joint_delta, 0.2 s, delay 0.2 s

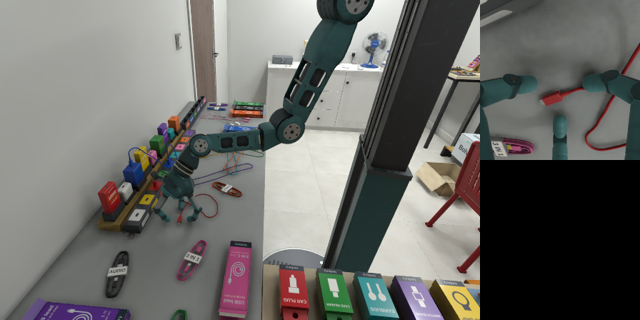R joints -29 13 76 24 -48 148, 453 262 10, 4 11 -99, -61 -79 -11, 58, tips 0 -37 143, 33 19 144, -32 19 143. Torso joints 811. Base. Camera 106 763 580, 24 -81 -53, -96 -30 1

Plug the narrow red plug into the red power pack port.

R507489565497444521508i510506504m501500501 B500500500
